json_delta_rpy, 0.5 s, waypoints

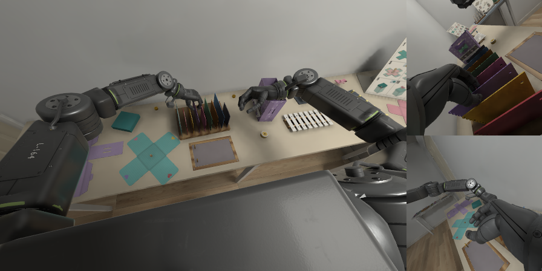R 399 -224 1059, -55 74 -38, 80 60 -1, 16, tips 13 25 104, 18 53 105, 3 54 105, -10 54 102, -23 56 92. L 565 -69 912, 0 -14 -99, -4 99 -14, 12, tips 13 -27 105, 20 -52 105, 5 -52 105, -8 -34 55, -18 -33 50. Base. Head -12 60. Camera 119 -16 1421, 49 -10 -87, -20 -98 0

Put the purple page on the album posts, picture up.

{"right": {"position": {"x": -0.2, "y": 0.3, "z": 0.1}, "thumb": {"thumb_x": 0.0, "thumb_y": 0.5, "thumb_z": 0.2}, "index": {"index_x": 0.0, "index_y": -0.1, "index_z": 0.0}, "middle": {"middle_x": 0.0, "middle_y": 0.1, "middle_z": 0.0}, "ring": {"ring_x": 0.0, "ring_y": -0.6, "ring_z": 0.0}, "little": {"little_x": 0.1, "little_y": -0.2, "little_z": 0.0}}, "left": {"position": {"x": -0.4, "y": -0.4, "z": -1.6}, "rotation": {"roll": 0.0, "pitch": -0.1, "yaw": 0.1}, "grip": 0.01, "thumb": {"thumb_x": 0.0, "thumb_y": -6.0, "thumb_z": 0.0}, "index": {"index_x": 0.0, "index_y": 5.2, "index_z": 0.3}, "middle": {"middle_x": 0.0, "middle_y": 6.4, "middle_z": 0.1}, "little": {"little_x": 0.3, "little_y": 0.0, "little_z": -0.2}}, "head": {"pan": -0.1, "tilt": 0.0}}
